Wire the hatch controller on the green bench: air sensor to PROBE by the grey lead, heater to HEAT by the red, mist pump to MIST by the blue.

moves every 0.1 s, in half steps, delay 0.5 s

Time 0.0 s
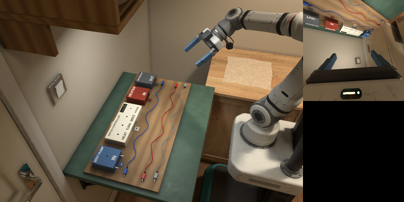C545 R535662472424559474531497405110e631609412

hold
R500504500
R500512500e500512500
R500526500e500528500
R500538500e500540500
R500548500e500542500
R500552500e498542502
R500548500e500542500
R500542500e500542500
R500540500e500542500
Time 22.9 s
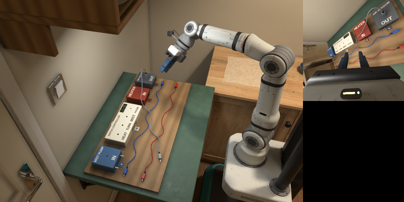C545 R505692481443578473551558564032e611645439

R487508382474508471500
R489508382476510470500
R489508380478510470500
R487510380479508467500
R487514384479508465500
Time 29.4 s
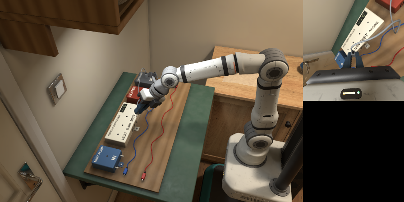C545 R475710442436577500568556547012e603646435

R481522551538506488500
R484530542536506487500
R492536530534506485500
R498540521529506484500
R502536510524506485500
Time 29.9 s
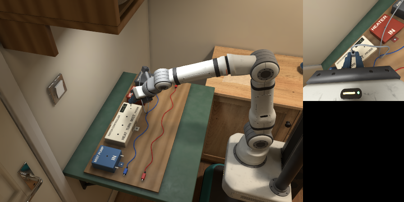C545 R469710456438574526571538560012e595647436

R503528505518504486500
R502522502511502492500
R502520500
R502516500
R500510500
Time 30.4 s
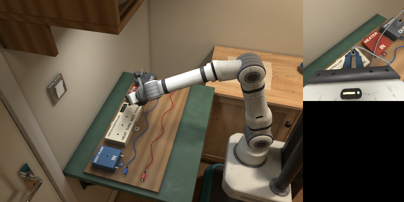C545 R465719466450568553577507563012e582651435

R500506500
hold
hold
R500500500
hold
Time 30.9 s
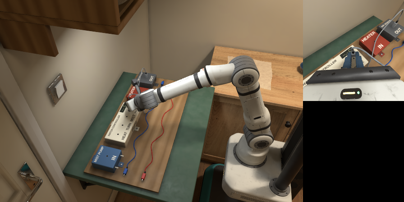C545 R466724467454567558578500562012e579652434

hold
R500502500
R502506498
R501510496
R501510496
R500512498
R500512500
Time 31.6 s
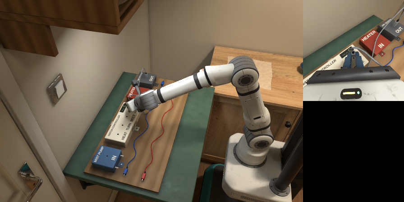C545 R466725467454567558578500562012e579652434

R500512500
R500512500
R500514500
R500518500
R500516500
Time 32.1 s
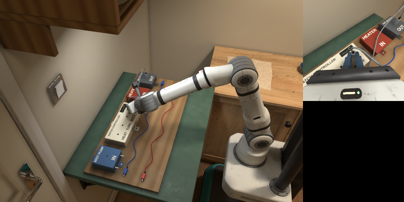C545 R466728466454567558578500562012e578653434

R500520500
R500522500
R500522500
hold
R500510500
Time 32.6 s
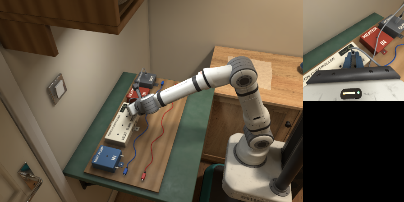C545 R466730466453566559578500562012e577653434

R500504500
R500502500
R500498500
R500496500
hold
hold
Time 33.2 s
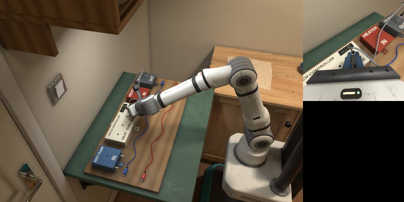C545 R466731466453566559578500562012e577653434

R500496500500500500520
hold
hold
hold
hold
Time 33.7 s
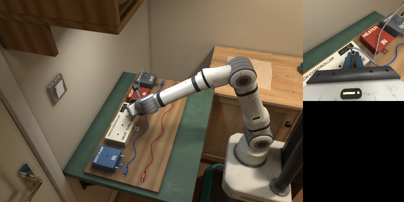C545 R466731466454567558578500562012e577653434

hold
hold
hold
R510486488
R521470473
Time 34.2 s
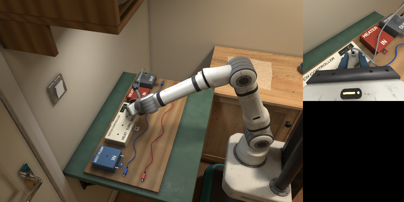C545 R466730466454567558578500562032e577653434

R531452461495500505500
R532448457489500508500
R531446459480500514500
R529446462473500518500
R528444468467502519500
R529440472465502519500
R528436474462502516500
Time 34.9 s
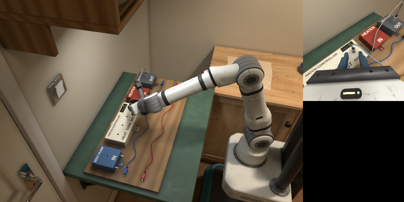C545 R470723460453568556578503562032e583651433

R528434478462502514500
R525436473462502512500
R523440463463502507500
R517452444462504505500
R510466427462504503500
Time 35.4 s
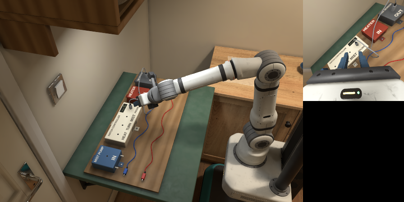C545 R478709451442572538576531557032e600646433

R504486416462504501500
R499498413461504500500
R494508409460506496500
R492510408460506494500
R492512410462506493500
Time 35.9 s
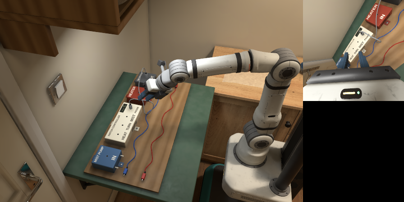C545 R484694441437576515574553540032e613645434

R494512409462506491500
R494510407463506489500
R494512407465506487500
R494516409464506485500
R495520413464506483500
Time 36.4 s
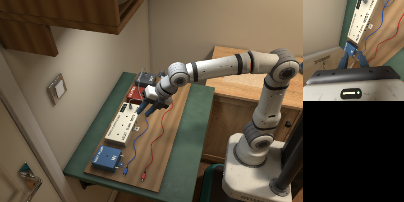C545 R484694418440579490577561517032e612645434

R496532417466506480500
R495544425467506478500
R499558441469504476500
R502570459471504475500
R504576477472504473500
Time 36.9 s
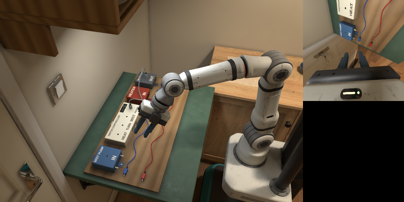C545 R483697393449579466585551491032e603646431

R506576487474504471500
R505572493478504472500
R505564497483504475500
R505550497488502478500
R504540499490500482500
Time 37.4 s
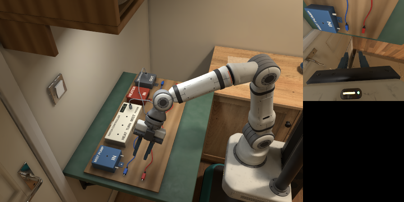C545 R483711379462577449593530477032e594648429

R502530500494500489500
R502524500
R502516500
R500510500
R500506500
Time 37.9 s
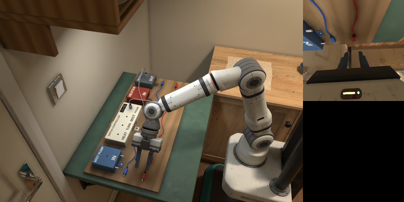C545 R484728378480575437596502472032e581652429

hold
hold
R500500500
hold
hold
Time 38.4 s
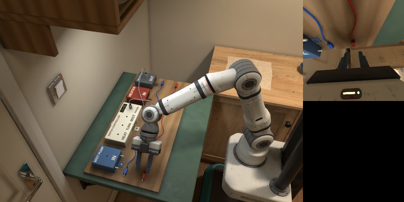C545 R484732378481574436596500472032e579653429

R500514500
R502528500
R502538500
R504538499
R502532500
R502522500
R500510500
hold
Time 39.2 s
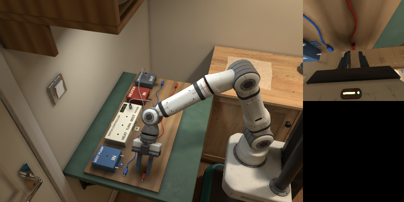C545 R484737378481574436596500472032e577653429

hold
R500502500500502500468
hold
hold
hold
hold
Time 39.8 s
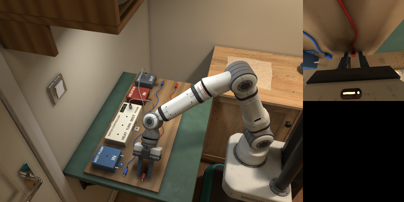C545 R484742378481574436596500472032e576654428

hold
hold
hold
R498482500502498502500
R496460503505498507500
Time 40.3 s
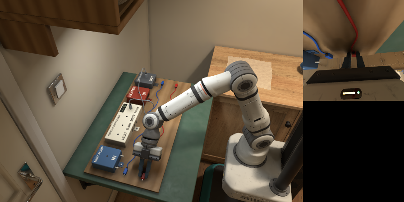C545 R484742378480574436596501471012e576654428

R495448503511496516500
R495452505515496526500
R493454505520494529500
R492452510522492530500
R488450511526492529500
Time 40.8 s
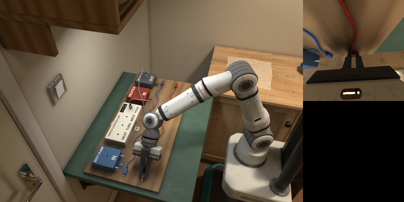C545 R484740378480575437596502471012e576654428

R487452515528492529500
R484454522530492527500
R481456526529492525500
R478462533531492522500
R475466538533490520500
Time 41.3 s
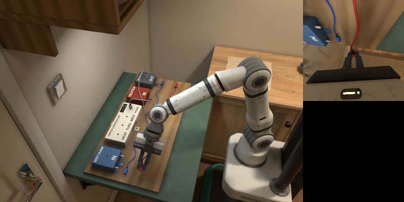C545 R482726380463578449593531480012e588649428

R472472542534490518500
R470480547534490518500
R468484547536492515500
R469488549537492513500
R467492549537490511500
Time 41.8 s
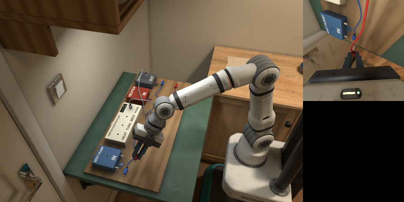C545 R477716386450579465585552497012e593648429

R469494551539490511500
R469494551538492509500
R471494549538492507500
R471494551539492502500
R471494551539492502500
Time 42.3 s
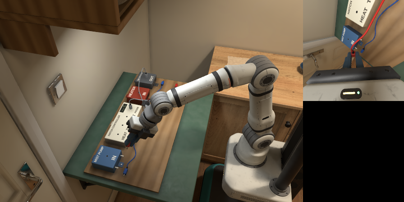C545 R469711398441580485577560522012e592648428

R473500548539494500500
R474504546538494499500
R476510543540494494500
R476518542539496492500
R483526536539496490500
